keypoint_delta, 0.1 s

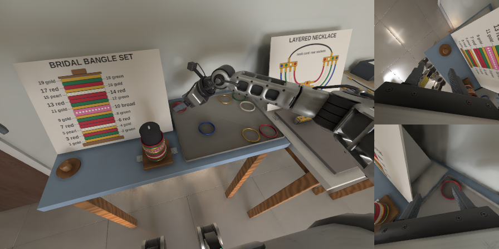R -25 374 457, -65 71 28, 40 1 92, 75. L -410 225 162, 0 100 0, 56 0 83, 60. Base. Head -11 48. Camera 453, 0 75 67, 100 0 0

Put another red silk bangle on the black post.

R489523532500502510507499506 L500500500 B500500500
